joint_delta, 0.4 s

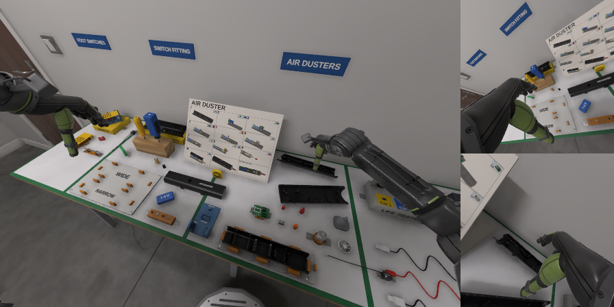R joints 53 47 -53 92 34 -68 51, 606 -294 145, 11 -1 -99, 98 -19 11, 96, tips 15 -12 123, 23 106 124, 6 106 125, -10 40 66, -21 39 60. L joints 2 100 17 116 90 -70 31, 422 393 356, 0 0 -100, -100 0 0, 96, tips 15 12 123, 21 -106 124, 4 -106 125, -13 -107 122, -28 -104 102. Torso joints 463. Base. Camera 104 7 635, 71 5 -70, 7 -100 0

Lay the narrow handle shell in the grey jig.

R495499498493508430552500t500500500i499500500m499500500r500500500l500500500 B500500500
